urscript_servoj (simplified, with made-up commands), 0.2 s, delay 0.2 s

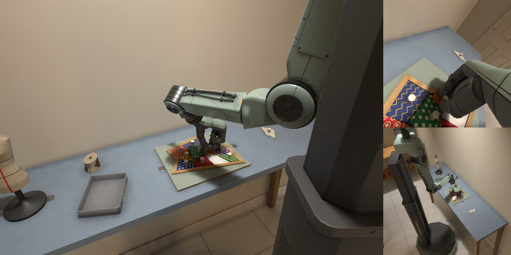R joints -52 3 80 -34 -98 113, 400 213 36, 1 0 -100, 48 -88 1, 6, tips 19 40 149, 31 65 149, 8 66 150, -13 48 77. Torso joints 831. Base. Camera -335 251 552, 86 3 -51, 1 -100 -5
servoj([-0.9121, 0.0581, 1.3942, -0.5998, -1.7143, 1.9786])
rq_move(242)
set_thumb([0.019, 0.040, 0.149])
set_index([0.031, 0.065, 0.149])
set_middle([0.008, 0.066, 0.150])
set_ring([-0.013, 0.048, 0.077])
set_torso([0.831])
set_base([0.000, 0.000, 0.0000])

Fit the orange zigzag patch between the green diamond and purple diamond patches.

servoj([-0.9036, 0.0874, 1.3951, -0.5777, -1.7898, 2.0296])
rq_move(250)
set_thumb([0.019, 0.043, 0.148])
set_index([0.030, 0.064, 0.150])
set_middle([0.008, 0.065, 0.149])
set_base([0.000, 0.000, 0.0001])
